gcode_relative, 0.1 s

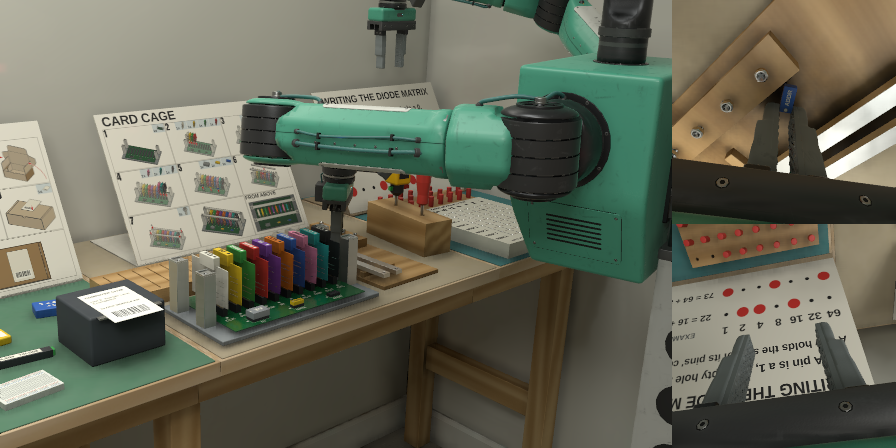R 683 -363 347, 0 0 -100, 21 98 0, 50. L 587 -34 27, 1 0 -100, -45 89 -1, 9. Base. Camera -333 1298 549, 54 -79 -29, -82 -58 3

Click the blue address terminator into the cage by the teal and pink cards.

T2 G91 G1 X-4.7 Y0.8 Z-0.2 A0.0 B0.0 C-1.3 S9.1
